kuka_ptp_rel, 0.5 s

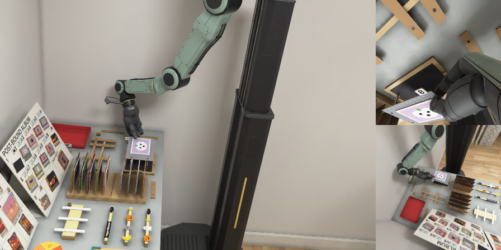R joints 40 19 50 12 -111 39, 365 -127 94, -32 92 -21, -18 -28 -94, 0, tips 19 49 148, 23 65 150, 8 54 76, -14 52 68. Torso joints 822. Base. Camera 326 1595 1071, -10 -88 -46, -99 5 12

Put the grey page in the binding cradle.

PTP_REL {A1 -0.26, A2 0.08, A3 -0.63, A4 -0.46, A5 0.78, A6 0.35}
SET_thumb({thumb_x 1.3, thumb_y -0.1, thumb_z -0.9})
